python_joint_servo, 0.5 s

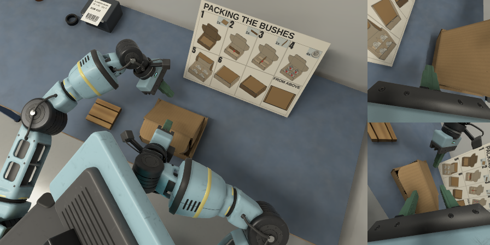R joints 144 28 -76 119 -109 93 5, 515 -50 187, 70 15 -70, 71 -15 69, 55. L joints 134 11 -86 47 -59 79 -53, 674 10 100, 1 -58 -81, -100 -1 -1, 0. Torso joints 279. Base. Camera 298 -208 990, 31 14 -94, 40 -92 0
right.servo_j([2.514, 0.485, -1.329, 2.078, -1.908, 1.624, 0.086])
right.gripper.move(0.055)
left.servo_j([2.343, 0.192, -1.493, 0.820, -1.037, 1.374, -0.928])
left.gripper.move(0.000)
torso.move(0.279)
base.move(0.000, 0.000, 0.000)

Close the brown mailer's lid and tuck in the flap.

right.servo_j([2.554, 0.379, -1.413, 2.047, -1.910, 1.740, 0.047])
right.gripper.move(0.052)
left.servo_j([2.283, 0.197, -1.514, 0.917, -1.075, 1.272, -0.872])
